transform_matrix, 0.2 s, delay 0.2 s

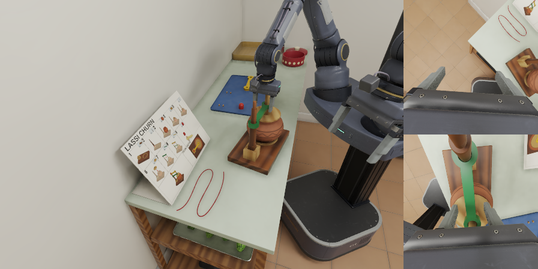R 433 -119 230, 0 0 -100, 64 -77 0, 56. L 447 309 383, 34 0 -94, 0 -100 0, 110. Base. Camera 889 613 781, -19 -76 -63, -95 31 -9
right matrix: 0.769 0.640 0.001 0.433 0.640 -0.769 -0.003 -0.119 -0.001 0.003 -1.000 0.230; gripper: 0.056
left matrix: 0.939 -0.001 0.344 0.447 -0.002 -1.000 0.001 0.309 0.344 -0.002 -0.939 0.383; gripper: 0.110
base: 0.000 0.000 0.000

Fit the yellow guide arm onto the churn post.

right matrix: 0.745 0.667 0.001 0.405 0.667 -0.745 -0.003 -0.137 -0.001 0.003 -1.000 0.312
left matrix: 0.939 -0.001 0.345 0.447 -0.002 -1.000 0.002 0.309 0.345 -0.002 -0.939 0.383
